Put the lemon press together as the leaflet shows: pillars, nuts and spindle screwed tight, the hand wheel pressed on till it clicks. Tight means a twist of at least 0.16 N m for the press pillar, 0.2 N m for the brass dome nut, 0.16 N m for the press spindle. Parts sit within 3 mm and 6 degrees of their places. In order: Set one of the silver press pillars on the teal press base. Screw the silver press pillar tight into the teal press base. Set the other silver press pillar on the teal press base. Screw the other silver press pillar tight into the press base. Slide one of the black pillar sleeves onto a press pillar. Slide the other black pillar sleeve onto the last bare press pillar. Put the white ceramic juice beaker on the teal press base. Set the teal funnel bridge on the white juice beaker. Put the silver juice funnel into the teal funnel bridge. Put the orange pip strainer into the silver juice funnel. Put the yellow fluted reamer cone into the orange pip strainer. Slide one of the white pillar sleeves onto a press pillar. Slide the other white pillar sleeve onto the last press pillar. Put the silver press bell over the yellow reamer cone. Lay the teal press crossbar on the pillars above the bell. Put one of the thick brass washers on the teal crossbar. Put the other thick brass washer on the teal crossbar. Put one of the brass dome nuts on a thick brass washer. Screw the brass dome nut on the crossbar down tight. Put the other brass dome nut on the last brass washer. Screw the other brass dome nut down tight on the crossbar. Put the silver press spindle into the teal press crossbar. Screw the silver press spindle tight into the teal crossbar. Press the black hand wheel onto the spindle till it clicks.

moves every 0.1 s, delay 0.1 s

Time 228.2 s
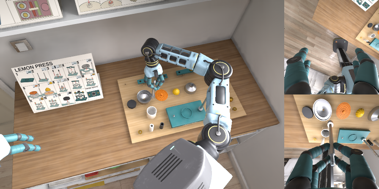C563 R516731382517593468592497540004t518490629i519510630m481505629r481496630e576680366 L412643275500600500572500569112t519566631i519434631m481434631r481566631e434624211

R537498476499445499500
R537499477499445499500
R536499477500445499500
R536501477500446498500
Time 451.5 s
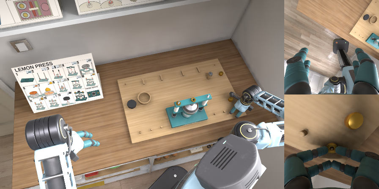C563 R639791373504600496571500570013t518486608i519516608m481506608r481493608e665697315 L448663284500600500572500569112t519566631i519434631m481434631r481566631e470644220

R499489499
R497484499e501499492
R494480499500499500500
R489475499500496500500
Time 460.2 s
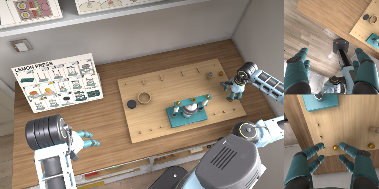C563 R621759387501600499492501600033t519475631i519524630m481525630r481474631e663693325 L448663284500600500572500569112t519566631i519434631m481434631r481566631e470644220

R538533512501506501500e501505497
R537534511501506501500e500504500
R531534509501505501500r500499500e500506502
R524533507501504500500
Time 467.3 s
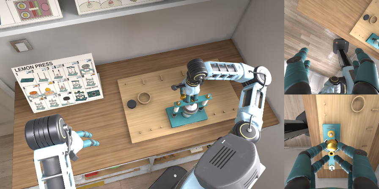C563 R550726365501600500475500597021t519482631i519520631m481513629r481487629e623696372 L448663284500600500572500569112t519566631i519434631m481434631r481566631e470644219

Rt500507498i500489497m500497499r500503499
Rm500496499r500504499
Rt500508498i500487496m500495499r500504499
Ri500488496m500497499
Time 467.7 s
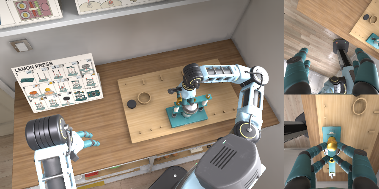C563 R548730364500600500475500597021t519483631i519520631m481510628r481489628e621698373 L448663284500600500572500569112t519566631i519434631m481434631r481566631e470644219

Rt500506498i500490497m500501500r500499500
Rt500504498i500492497m500504501r500496501
Rt500503499i500494498m500505502r500495502
Ri500495499m500505502r500495502
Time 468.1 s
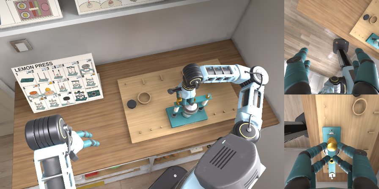C563 R548731364500600500475500597021t519482631i519520631m481511628r481489628e621698373 L448663284500600500572500569112t519566631i519434631m481434631r481566631e470644219

Rt500505498i500492497m500501500r500499500
Rt500507498i500489497m500497499r500503499
hold
Rt500509498i500486496m500494498r500506498
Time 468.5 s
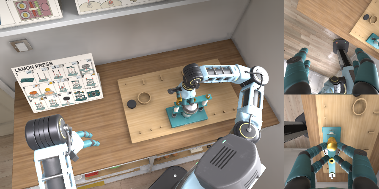C563 R548731364500600500475500597021t519482631i519520631m481512629r481487629e621698373 L448663284500600500572500569112t519566631i519434631m481434631r481566631e470644219

hold
R501500498t500507498i500489497m500499500r500501500
R501503498t500505498i500491497m500504501r500497501
R501507498t500504499i500493498m500506502r500494502
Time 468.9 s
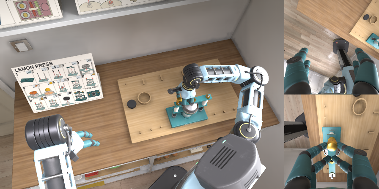C563 R548731364500600500475500597021t519483631i519520632m481508628r481491628e621698373 L448663284500600500572500569112t519566631i519434631m481434631r481566631e470644219

R501509498t500503499i500494498m500506502r500494502
R501511499t500503499i500495498
R501511499t500503499m500503501r500496501
R501511499i500496499m500503501
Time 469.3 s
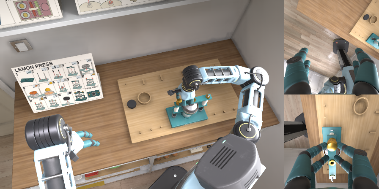C563 R548734364500600500475500597022t519482631i519520631m481514630r481486630e621699373 L448663284500600500572500569112t519566631i519434631m481434631r481566631e470644219

Ri500494498m500501500r500499500
R501504499t500505498i500491497m500497499r500503499
Rt500506498i500489497m500495498r500505499
Rt500507498i500488496m500494498r500506498
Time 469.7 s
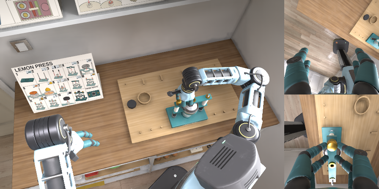C563 R548736364500600500475500597021t519483631i519520631m481514630r481485630e622699372 L448663284500600500572500569112t519566631i519434631m481434631r481566631e470644219

Rt500508498i500487496m500494498r500506498
Rt500507498i500488496m500497499r500503499
R501500498500503500500i500489497m500499500
R501500495500523500500t500506498m500501500r500499500
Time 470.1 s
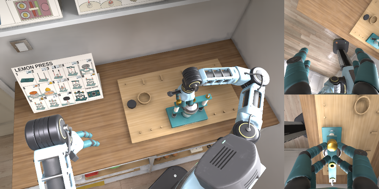C563 R548736364500600500475500597021t519483631i519520631m481509628r481491628e622699372 L448663284500600500572500569112t519566631i519434631m481434631r481566631e470644219

R501500492500545500500t500505499i500490498m500502501r500498501
R500500489500563500500i500491498m500503501r500497501
R498500488500572500500t500504499
R496500488500576500500i500492498m500503501r500497501e492498503
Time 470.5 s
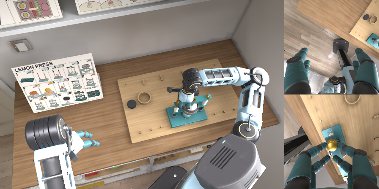C563 R548736362500600500520500598021t519483631i519520631m481511629r481489629e622699372 L448663284500600500572500569112t519566631i519434631m481434631r481566631e470644219

R494500489500577500500t500503499i500493498m500503501r500497501e491497504
R492500491500578500500i500494498m500503501r500497501e489497504
R490500493500578500500i500493498r500499500e487498505
R489500495500578500500t500505498i500491497m500498499r500502499
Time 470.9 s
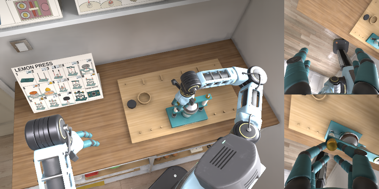C563 R546736359500600500585500553022t519482631i519520631m481513630r481486630e620699373 L448663284500600500572500569112t519566631i519434631m481434631r481566631e470644219

R488500497500578500500t500507497i500488496m500495498r500505498
R489500500500578500500t500509497i500486495m500493497r500506498
R489500502500578500500t500511497i500483494m500492497r500508497
R490500505501578500500t500512496i500482493m500492497r500508497
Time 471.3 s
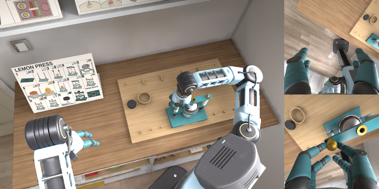C563 R542736359500600500596500473020t519482631i519519631m481509628r481490628e615699375 L448663284500600500572500569112t519566631i519434631m481434631r481566631e470644219

R492500507501578500500m500495498r500505498
R494500508500578500500t500510497i500485495m500499500r500501500e494498502
R496500510500578500500t500509498i500488496m500502501r500499501e496497501
R498500510500578500500t500507498i500490497m500503501r500497501e500497501
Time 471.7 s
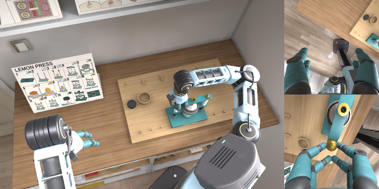C563 R539736361500600500546500411020t518482631i519519631m481506627r481493627e613699375 L448663284500600500572500569112t519566631i519434631m481434631r481566631e470644219

R501500511500577500500t500507498i500492497m500504501r500496501e502498500
R503500511500577500500t500505498i500494498m500505501r500495501e504499499
R505499510501578500500m500505502r500495502e506498498
R508499509501578500500t500507498i500492497m500501500r500499500
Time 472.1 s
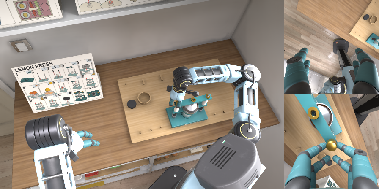C563 R539736365501600500466500406021t518482631i519519631m481511628r481489629e613698375 L448663284500600500572500569112t519566631i519434631m481434631r481566631e470644219

R509499507501574500500t500506499i500492498m500498500r500502500
R507500504500554500500t500502499i500497499m500498499r500502499
R504500501500528500500t500499500i500501500m500501500r500499500
R499500498500490500500t500496500i500503500m500504500r500496500
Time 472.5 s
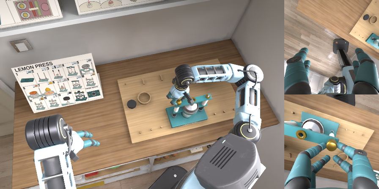C563 R541736367501600500413500451022t518481631i519519631m481510628r481489629e615697375 L448663284500600500572500569112t519566631i519434631m481434631r481566631e470644219

R495500495500458500500t500495500i500505500m500506500r500494500
R493499492500435500500t500494500i500507500m500510501r500491501
R493499489500425500500t500496500i500503500m500510502r500491502
R495499487500421500500t500499500m500508502r500492502e492501503
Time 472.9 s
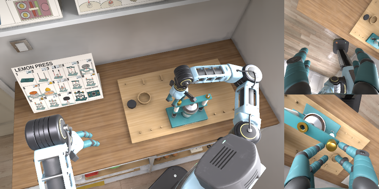C563 R540736366501600500438500421033t518475631i519525631m481518629r481482629e614698375 L448663284500600500572500569112t519566631i519434631m481434631r481566631e470644219

R497500486500420500500e495500502
R500500486500419500500m500503501e498499501
R503500486500419500500
R506499487500419500500
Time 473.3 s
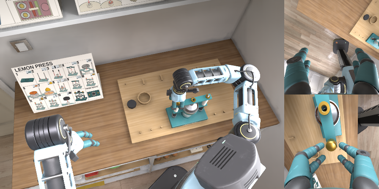C563 R539736362500600500519500402034t518475631i519525631m481524631r481476631e612698376 L448663284500600500572500569112t519566631i519434631m481434631r481566631e470644219

R508499489499420500500r500499500
R510499491499420500500
R512500493500420500500
R513500495500419500500
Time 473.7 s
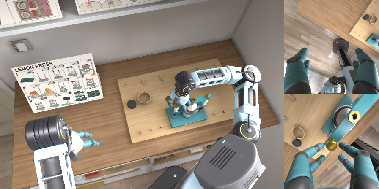C563 R541736359500600500586500450034t518475631i519525631m481525631r481475631e614699375 L448663284500600500572500569112t519566631i519434631m481434631r481566631e470644219

R514500498500419500500
R514499501500419500500e515497496
R513499503500419500500
R511499506500419500500
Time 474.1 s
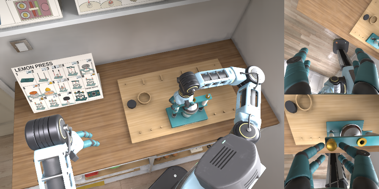C563 R545736359500600500594500533034t518475631i519525631m481525631r481475631e618699374 L448663284500600500572500569112t519566631i519434631m481434631r481566631e470644219

R510499508500419500500
R508500510500420500500
R505500511500420500500
R503500512500419500500
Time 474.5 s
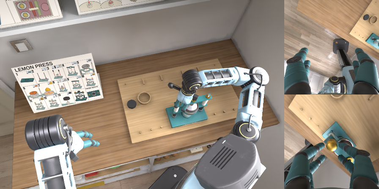C563 R548736361500600500537500593034t518475631i519525631m481525631r481475631e621699373 L448663284500600500572500569112t519566631i519434631m481434631r481566631e470644220

R500499512500419500500
R497500511500419500500
R494500510501419500500t500506500i500495500m500495500r500505500e493500503
R492499509501419500500
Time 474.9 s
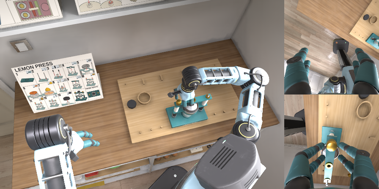C563 R548736365500600499454500589034t518475631i519525631m481525631r481475631e622700372 L448663284500600500572500569112t519566631i519434631m481434631r481566631e470644220

R491499506501423500500t500506500i500495500m500495500
R493499504500443500500t501504500i500495500m500495500r500505500
R496500501t501504499i500496499m500496499r500504499
Rt500514495i500481493m500482493r500518493
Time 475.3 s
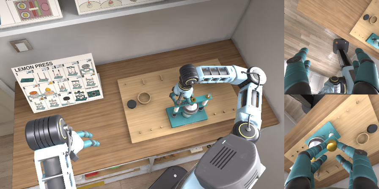C563 R545736367500600500406500534023t519481632i519520631m481519631r481481631e619700373 L448663284500600500572500569112t519566631i519434631m481434631r481566631e470644220

R500500499500495500500t500522489i500469484m500471484r500529485
Ri500469484r500526486
Rt500520491i500471486m500486493r500514493
Rt500517494i500474489m500490496r500510496
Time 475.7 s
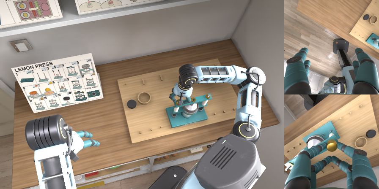C563 R545736368500600500404500526019t519483630i519519631m481505625r481494626e619700374 L448663284500600500572500569112t519566631i519434631m481434631r481566631e470644220

R501499499500504500500t500516495i500476490m500492497r500509497
R504499498500524500500t499515495i500478491m500492497r500508497
R507499496500547500500t499513495i500480492m500495497r500505497
R509499493500566500500t500511496i501485494m500498499r500501499
R509499491500575500500t500508498i501488497m500502501r500498501
